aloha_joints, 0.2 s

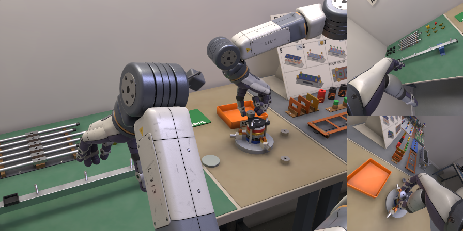R joints 106 9 -114 75 -69 112 -2, 534 -98 97, 0 0 -100, -48 -88 0, 29, tips 15 25 125, 24 68 126, 7 69 125, -10 41 65, -21 40 59. L joints 22 77 18 116 80 -97 21, 438 446 241, 0 0 -100, -100 0 0, 96, tips 15 12 123, 21 -106 124, 4 -106 125, -13 -107 122, -28 -104 102. Torso joints 634. Base. Camera -7 771 665, 61 -62 -50, -72 -70 -1
[0.375, 1.352, 0.311, 2.018, 1.394, -1.692, 0.373, 1.00, 0.015, 0.012, 0.123, 0.021, -0.106, 0.124, 0.004, -0.106, 0.125, -0.013, -0.107, 0.122, -0.028, -0.104, 0.102, 1.852, 0.151, -1.983, 1.301, -1.208, 1.952, -0.027, 0.30, 0.015, 0.025, 0.125, 0.024, 0.068, 0.126, 0.007, 0.069, 0.125, -0.010, 0.041, 0.065, -0.021, 0.040, 0.059, 0.634, 0.000, 0.000, 0.000]

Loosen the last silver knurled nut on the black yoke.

[0.376, 1.352, 0.311, 2.019, 1.395, -1.693, 0.374, 1.00, 0.015, 0.012, 0.123, 0.021, -0.106, 0.124, 0.004, -0.106, 0.125, -0.013, -0.107, 0.122, -0.028, -0.104, 0.102, 1.808, 0.161, -1.974, 1.137, -0.992, 1.964, 0.335, 0.30, 0.015, 0.025, 0.125, 0.024, 0.069, 0.126, 0.007, 0.070, 0.125, -0.010, 0.040, 0.066, -0.021, 0.039, 0.060, 0.634, 0.000, 0.000, 0.000]
